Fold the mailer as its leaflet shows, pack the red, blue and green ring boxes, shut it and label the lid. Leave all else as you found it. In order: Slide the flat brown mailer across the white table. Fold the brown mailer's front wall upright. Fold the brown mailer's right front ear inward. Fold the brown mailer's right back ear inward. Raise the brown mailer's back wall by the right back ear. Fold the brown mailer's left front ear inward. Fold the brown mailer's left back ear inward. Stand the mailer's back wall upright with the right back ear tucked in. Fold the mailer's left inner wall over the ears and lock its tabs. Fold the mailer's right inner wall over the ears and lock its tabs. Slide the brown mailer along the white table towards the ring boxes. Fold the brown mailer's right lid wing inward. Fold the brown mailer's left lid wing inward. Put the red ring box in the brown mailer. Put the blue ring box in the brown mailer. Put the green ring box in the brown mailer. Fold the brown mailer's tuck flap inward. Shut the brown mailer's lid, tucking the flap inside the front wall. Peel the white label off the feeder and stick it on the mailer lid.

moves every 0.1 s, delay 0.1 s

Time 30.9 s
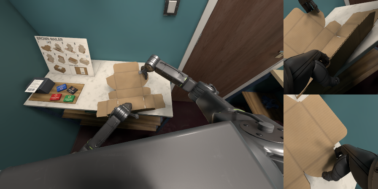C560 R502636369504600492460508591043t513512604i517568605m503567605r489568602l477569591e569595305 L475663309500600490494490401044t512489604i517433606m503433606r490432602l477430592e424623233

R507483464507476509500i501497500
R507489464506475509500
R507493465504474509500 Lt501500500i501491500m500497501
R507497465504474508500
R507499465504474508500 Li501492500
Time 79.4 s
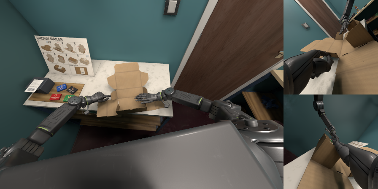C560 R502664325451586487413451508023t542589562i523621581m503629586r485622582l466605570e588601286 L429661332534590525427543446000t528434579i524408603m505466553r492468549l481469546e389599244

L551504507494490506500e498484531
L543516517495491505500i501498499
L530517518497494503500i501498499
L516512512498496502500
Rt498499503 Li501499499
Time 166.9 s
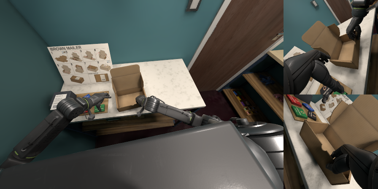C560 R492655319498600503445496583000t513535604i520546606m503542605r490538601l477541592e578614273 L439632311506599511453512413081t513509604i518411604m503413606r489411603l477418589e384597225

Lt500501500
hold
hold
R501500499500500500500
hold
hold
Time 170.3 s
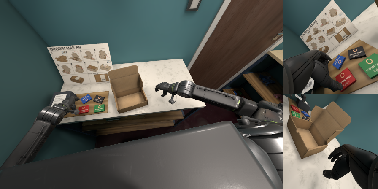C560 R526636331490599510431486571033t513517604i518562605m504562605r490562602l476564592e611582274 L393641311496599514526515405070t513502604i518419605m503420605r490419602l477420590e387597209

hold
L499519502493500498500
L497537504488501496500
L497548504487501496500
L498546503490500497500
L499540501494500498500
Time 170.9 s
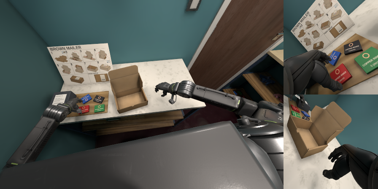C560 R526636331490599510431486571033t513517604i518562605m504562605r490562602l476564592e611582274 L392651312499600503526504403070t513502604i518419605m503420605r490419602l477420590e387599213

L500533500
L501523499
hold
hold
hold
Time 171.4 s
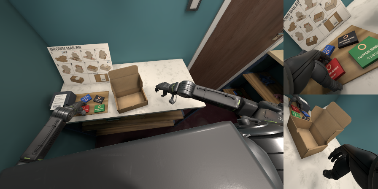C560 R526636331490599510431486571033t513517604i518562605m504562605r490562602l476564592e611582274 L392662312501600499526499403070t513502604i518419605m503420605r490419602l477420590e390603217

hold
hold
hold
L499499499
hold
hold
L499499499
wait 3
Lt500496500i500502500m500503500r500502500l500503501
Lt500490500i500508500m500508500r500508500l500508502
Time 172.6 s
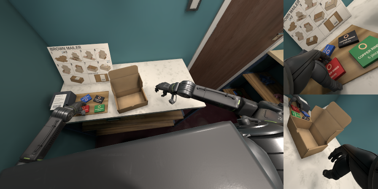C560 R526636331490599510431486571033t513517604i518562605m504562605r490562602l476564592e611582274 L392662312501600500526499403070t513502604i518419605m504420605r490419602l477420590e390603217

Lt500487500i500512500m500512500r500511500l500512502
Lt500487500i500511500m500512500r500511500l499504500
Lt500495500i500506500m500505500r500506500
Lt500496500i500500499m500499500r500504500l499500499
Lt500489500i500502500m500500499r500501500
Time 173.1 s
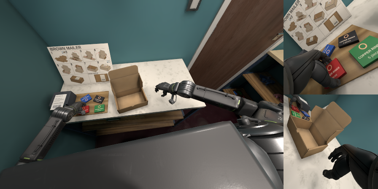C560 R526636331490599510431486571033t513517604i518562605m504562605r490562602l476564592e611582274 L392662312501600500526499403051t513493604i518429606m504430606r490430602l477431592e390603217

Lt500483499i500505500m500502499
Lt500483498i500507500m500504499
Li500509499m500505499l500501500
Lm500506499
hold
Lt499485498i500508500
Lm500505500
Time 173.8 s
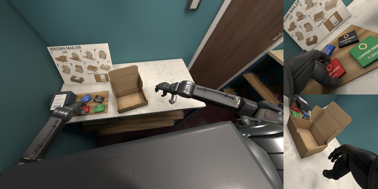C560 R526636331490599510431486571033t513517604i518562605m504562605r490562602l476564592e611582274 L392662312501600500526499403050t513491604i518429605m503429605r489429602l476432592e390603217

hold
hold
L500483499502500501500
L501466498504500501500
L501446498507500502500
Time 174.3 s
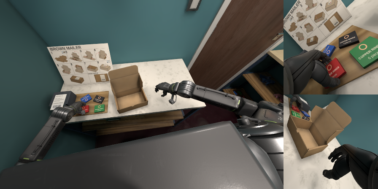C560 R526636331490599510431486571033t513517604i518562605m504562605r490562602l476564592e611582274 L392660312500600500526500403050t513491604i518429605m503429606r489429602l476432592e390603216

L504437496510500503500
L517441493511501503500
L534451489510503503500
L551468485507504502500
L562480482504505501500
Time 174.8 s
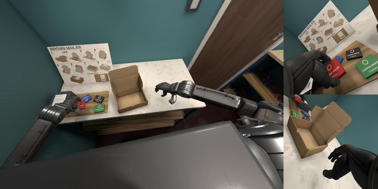C560 R526636331490599510431486571033t513517604i518562605m504562605r490562602l476564592e611582274 L398639311496599513524513404050t513491604i518429605m503429606r489429602l476432592e387597210

L569489481503505500500
L571493482502505500500
L572495486502505500500
L572496490502505500500
L573497496502505500500
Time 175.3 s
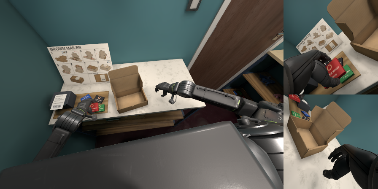C560 R526636331490599510431486571033t513517604i518562605m504562605r490562602l476564592e611582274 L424635305496599517518517403050t513491604i518429605m503429606r489429602l476432592e396606207

L573499502503505500500e545533519
L573500507503505500500e549531523
L573501510503504500500e559530521
L572501512503504499500e577528514
L572502514e584523512
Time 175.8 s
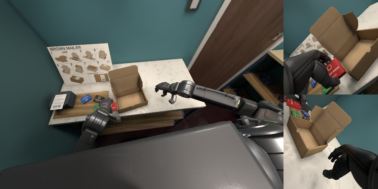C560 R526636331490599510431486571033t513517604i518562605m504562605r490562602l476564592e611582274 L452635306496598520512521403050t513491604i518429605m503429606r489429602l476432592e415619213

L569502521501500499500e581516520
L566503528499497500500
L562504536497494499500e559504547
L556507542496493499500e545499558
L540515546493492498500e531495561
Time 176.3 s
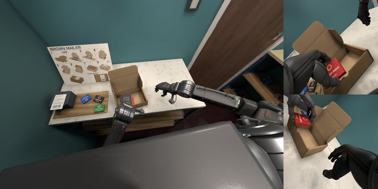C560 R526636331490599510431486571033t513517604i518562605m504562605r490562602l476564592e610582274 L479637317497598519515519403050t513491604i518429605m503429606r489429603l476432592e445625223

L522525546490493498500e518492557
L508536537489495497500e502492548
L500544526489497497500e487493539
L497550515491498497500e477495531
L495551508492499497500e478496522
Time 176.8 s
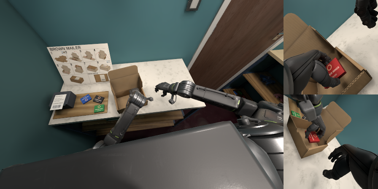C560 R526636331490599510431486571033t513517604i518562605m504562605r490562602l476564592e610582273 L487647331497600507522508403050t513491604i518429605m503429606r489429603l476432592e452623243

L494543504e485498513
L495532501
L497518499
hold
L498503498
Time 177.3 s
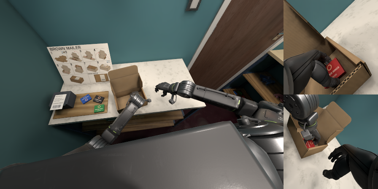C560 R526636331490599510431486571033t513517604i518562605m504562605r490562602l476564592e610582273 L487663333500600500523500403050t513491604i518429605m503429606r489429603l476432592e446622248

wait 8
L499500499t500492500i500504500m500503500r500501500
Lt499500500i500501500m500501500r500501500
Lt500501500i500499500m500499500r500499500l500499500
Lt500501500i500498500m500498500r500498500l500498500
Lt500502500i500497500m500497500r500497500l500497500
Lt500502500i500497500m500497500r500496500l500496500
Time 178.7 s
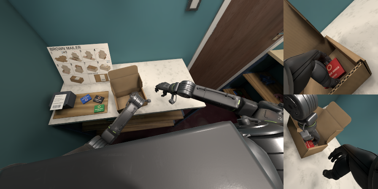C560 R526636331490599510431486571033t513517604i518562605m504562605r490562602l476564592e610582273 L486663333500600500523500403054t513493605i518427605m503427606r489428603l476431592e446622248

Lt500509500i500493500m500491500r500492500l500489498
Lt500507500i500495500m500493500r500494500
Lm500494500
hold
L499490499501500500500m500500499
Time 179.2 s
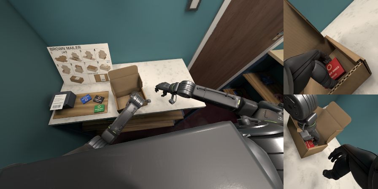C560 R526636331490599510431486571033t513517604i518562605m504562605r490562602l476564592e610582273 L486663333500600500523500403068t513501605i518421605m503419606r489420603l476420590e446622248

L499472499502502501500m500501500
L499455498504503501500
L500445496506504501500m500501500e508501494
L500444486509505502500e516504478
L501449470512505502500e511508463
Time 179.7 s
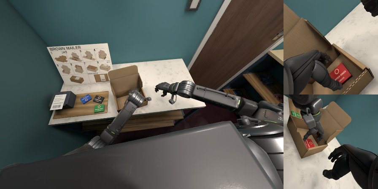C560 R526636331490599510431486571033t513517604i518562605m504562605r490562602l476564592e610582273 L486650332499600505520505402068t513501605i518421605m503420605r489420603l476420590e446622248

L493458456514506503500
L476471449512506502500
L460482449508507501500
L448489453505507501500e450498446
L441493460e461494442
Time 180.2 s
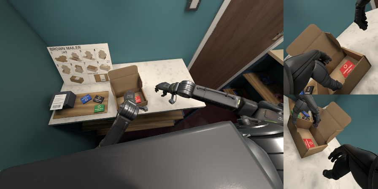C560 R526635331490599510431486571033t513517604i518562605m504562605r490562602l476564592e610582274 L479637317498598520511520403068t513501605i518421605m503420605r489420603l476420590e441625231

L437495467e474491441
L433496474500500500500e474488449
L431497479500497501500e465485460
L429498483499496501500e456482469
L428498486499495501500
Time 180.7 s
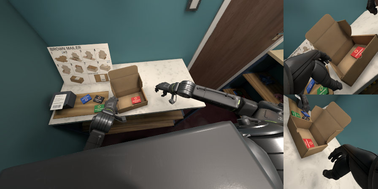C560 R526636331490599510431486571033t513517604i518562605m504562605r490562602l476564592e610582274 L457635307499598522509522403068t513501605i518421605m503420605r489420603l476420590e427622211

L428499492499493500500
L429500500499490500500
L432502512499486500500
L435505524498483500500
L439506534498480500500
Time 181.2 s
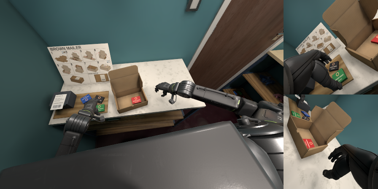C560 R526636332490599510431486571033t513517604i518562605m504562605r490562602l476564592e611582274 L427635306496598520521520404068t513501605i518421605m503420605r489420603l476420590e412615204

L441508541497478499500
L443508544498477499500
L443508544498477499500
L444508544498477500500e501504555
L444508544498477500500e500500558
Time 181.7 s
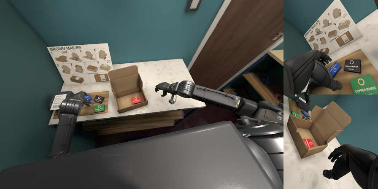C560 R526636331490599510431486571033t513517604i518562605m504562605r490562602l476564592e611582274 L406638320493599515545516412068t513501605i518421605m503420605r489420603l476420590e411618220

L453506538498480500500
L470503525
hold
hold
hold
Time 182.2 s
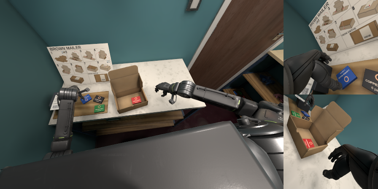C560 R526636331490599510431486571033t513517604i518562605m504562605r490562602l476564592e611582273 L390641332491599510564514425068t513501605i518421605m503420605r489420603l476420590e411618236

hold
hold
hold
L500500499
L501500499
hold
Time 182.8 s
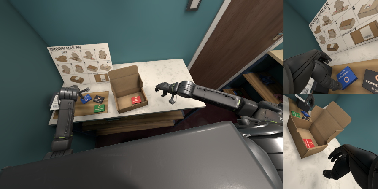C560 R526636331490599510431486571033t513517604i518562605m504562605r490562602l476564592e611582273 L390641333491599510564514425068t513501605i518421605m503420605r489420603l476420590e411618236

hold
hold
hold
L498518504495502496500t500501500i500499500m500499500r500499500l500499499
L497536508491504492500
L496547508490505491500i500499500
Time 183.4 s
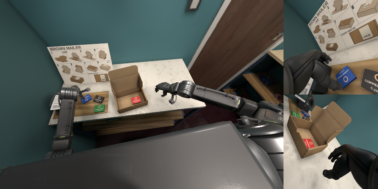C560 R526636331490599510431486571033t513517604i518562605m504562605r490562602l476564592e611582274 L390643333492599508564511424069t513501605i518420605m503420605r489420603l476420590e411618237

L497545506492504493500l501501501
L498539502l501501501
L500533500
L500523499l500499500
hold
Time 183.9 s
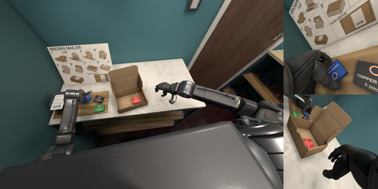C560 R526636331490599510431486571033t513517604i518562605m504562605r490562602l476564592e611582273 L389660335500600500561500421070t513502604i518420605m503420605r489419603l477420590e412617241

hold
hold
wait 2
Lt500494500i500505500m500506500r500504500l500505502
Lt500489500i500511500m500511500r500510500l500511502
Lt500488500i500512500m500512500r500511500l500512502
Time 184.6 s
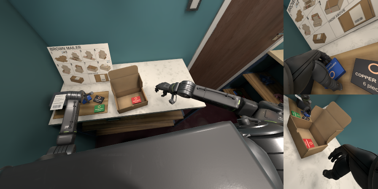C560 R526636331490599510431486571033t513517604i518562605m504562605r490562602l476564592e611582273 L389662335500600500561500421068t513501605i518421605m503420605r489420603l477420590e413617241

Lt500489500i500511500m500511500r500511500l500505500
Lt500497500i500501500m500501500r500505500l500501500
Lt500490500i500502500
Lt501483499i500505500m500501500
Lt500484499
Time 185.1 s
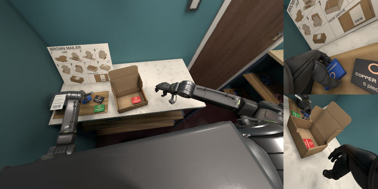C560 R526636331490599510431486571033t513517604i518562605m504562605r490562602l476564592e611582273 L389662335500600500561500421052t513493605i518429606m503430605r489431603l477431592e413617241

Lt500485498i499508499m500505499l500502500
Li499509499
hold
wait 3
L500483499501500500500
L500466499503500502500
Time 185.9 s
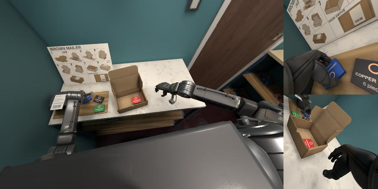C560 R526636331490599510431486571033t513517604i518562605m504562605r490562602l476564592e611582273 L389662335500600500561500421050t513492605i517429605m503430605r489430603l477433592e413617241

L500448498506500504500
L503439496508501506500
L513441487509503506500t499485498
L525451477508505505500e496502474
L539467466506508504500
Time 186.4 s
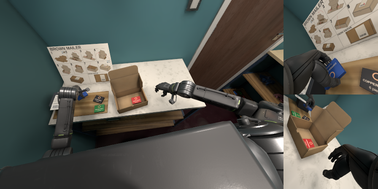C560 R526636331490599510431486571033t513517604i518562605m504562605r490562602l476564592e611582273 L391642334494599508559510420050t513492604i517429605m503430605r489430603l477433592e411617238

L548481459503510502500
L554490455502511501500
L556494453501511500500
L557496453501512500500
L557496454501512500500
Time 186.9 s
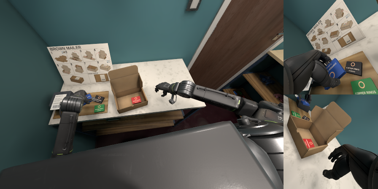C560 R526636331490599510431486571033t513517604i518562605m504562605r490562602l476564592e611582274 L407635320492599514549516415050t513492604i517430605m503430605r489430603l477433592e413619223

L560497458501513500500
L563498465501514500500e515499468
L567500475502515500500e517501480
L569501485502516500500
L571502495503516500500
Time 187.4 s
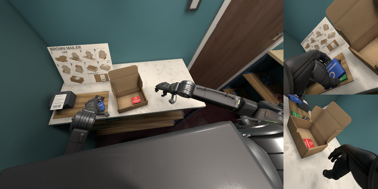C560 R526636331490599510431486571033t513517604i518562605m504562605r490562602l476564592e610582274 L434634305494598518532519407050t513492604i517430605m503430605r489430603l477433592e419619208

L571502503503516500500
L570503512502513500500e541513519
L567504521500509500500
L561507533498502499500
L551510542495496499500
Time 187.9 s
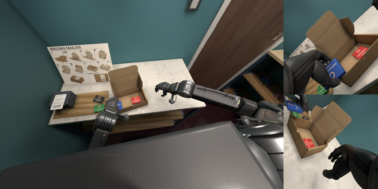C560 R526636331490599510431486571033t513517604i518562605m504562605r490562602l476564592e610582274 L460635309497598520515521403050t513492604i517430605m503430605r489430603l477433592e432623212

L530517546492493498500
L509526544489493497500
L496537534489495497500
L491545522490497497500
L493549512491498497500
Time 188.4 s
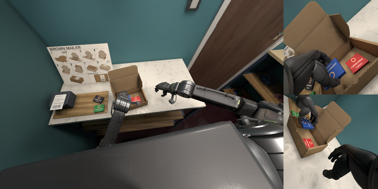C560 R526636331490599510431486571033t513517604i518562605m504562605r490562602l476564592e610582273 L469645324498600508523508403050t513492604i517430605m503430605r489430603l477433592e447625230

L495549506493499498500
L497541502
L498530500
L499518499499500499500
hold
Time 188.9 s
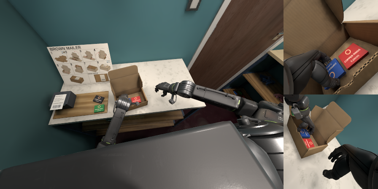C560 R526636331490599510431486571033t513517604i518562605m504562605r490562602l476564592e610582273 L468661326500600500524501403050t513492604i517430605m503430605r489430603l477433592e447625233

L499503499
hold
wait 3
L499499499t499485499i501508500r500503499
L498499499
hold
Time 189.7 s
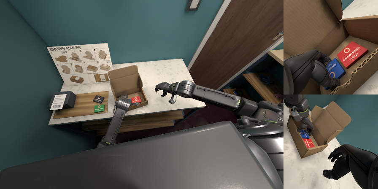C560 R526636331490599510431486571033t513517604i518562605m504562605r490562602l476564592e610582274 L468663327501600500524500403050t512492604i517430605m503430605r489430603l477433592e447625233

hold
L499499499
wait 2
Lt500492500i500504500m500502500r500501500
Lt501500500i500501500m500501500r500501500
Lt500501500i500499500m500499500r500499500l500499500
Lt500501500i500498500m500498500r500498500l500498500
Lt499501500i500497500m500497500r500497500l500497500
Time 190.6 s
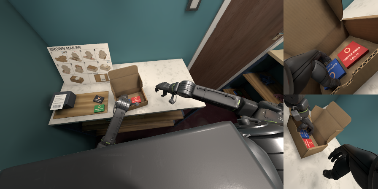C560 R526636331490599510431486571033t513517604i518562605m504562605r490562602l476564592e610582274 L468663327501600500524500403052t512494605i518430606m503430605r489430602l477433592e447625233

Lt500502500i500497500m500497500r500496500l500496500
Lt500507500i500493500m500492500r500491500l500491498
hold
hold
Ll500497499
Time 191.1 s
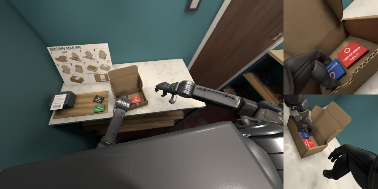C560 R526636331490599510431486571033t513517604i518562605m504562605r490562602l476564592e610582274 L468663327501600500524500403065t512500605i518422606m503422605r489421602l477424591e447625233

L500490498501501501500t501500500i499499500
L500473498503502501500l500499500
L500457497505503501500
L501447497506504501500e495500502
L505446489508505502500l500499500
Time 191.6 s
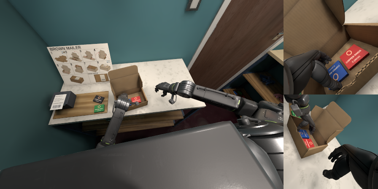C560 R526636331490599510431486571033t513517604i518562605m504562605r490562602l476564592e610582274 L468658326500600502523502403069t513501605i517420606m503420605r489420602l477421590e447625232

L512450475512505503500
L508459461514506503500
L494470451512507502500
L474480450509508501500
L457488454505507500500
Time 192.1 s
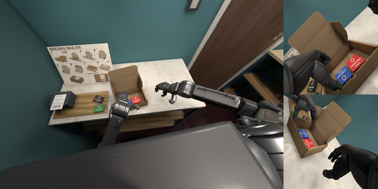C560 R526636331490599510431486571033t513517604i518562605m504562605r490562602l476564592e610582273 L470638318497598517515517403069t513501605i517420606m503420605r489420602l477420590e443625223

L445493462503504500500e441484455
L439495472501501500500
L435496480500498501500
L433497486499496500500
L433500495498495500500
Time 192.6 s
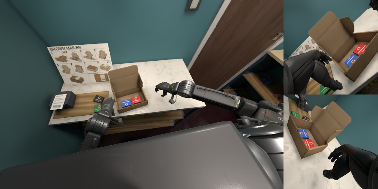C560 R526636331490599510431486571033t513517604i518562605m504562605r490562602l476564592e611582274 L450635304498598522510522403069t513501605i517420606m503420605r489420602l477420590e422620207

L434505505497495500500
L438510518495495500500
L444516531494496500500
L457516532495497500500
L473511523
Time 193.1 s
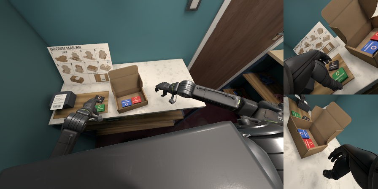C560 R526635332490599510431486571033t513517604i518562605m504562605r490562602l476564592e611582274 L425637307497599517516517403069t513501605i517420606m503420605r489420602l477420590e407613207

L487504511499499500500
hold
L499499499500500500500
hold
hold
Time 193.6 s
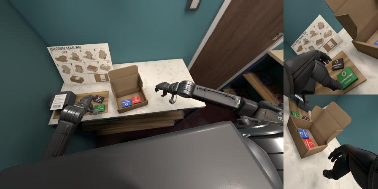C560 R526635331490599510431486571033t513517604i518562605m504562605r490562602l476564592e611582274 L419640313497599514517514403069t513501605i517420606m503420605r489420602l477420590e404613212

hold
hold
L501500499
L502500499
hold
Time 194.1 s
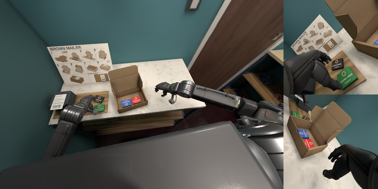C560 R526636331490599510431486571033t513517604i518562605m504562605r490562602l476564592e611582274 L419640313497599514517514403069t513501605i517420606m503420605r489420602l477420590e404613212

L501500499
hold
hold
L496519500494501499500
L493537502488502498500
L492547502487502498500
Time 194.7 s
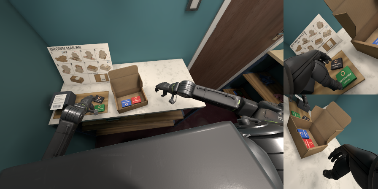C560 R526635331490599510431486571033t513517604i518562605m504562605r490562602l476564592e611582274 L419643313498599511517512402069t513501605i517420606m503420605r489420602l477420590e404613212

L494546502490501498500
L496540500494500499500
L498534499
L499523498499500500500
hold
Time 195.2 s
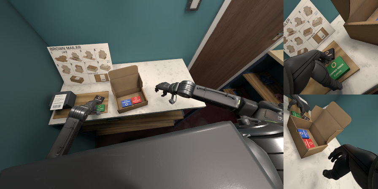C560 R526635331490599510431486571033t513517604i518562605m504562605r490562602l476564592e611582274 L417660313500600500516500401069t513501605i517420606m503420605r489420602l477420590e405614216

hold
hold
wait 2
Lt500495500i500504500m500506500r501506500l500505502
L500499500t500490500i500510500m500511500r501511500l500510502
L500499501t500489500i500511500m500512500r500512500l500511502
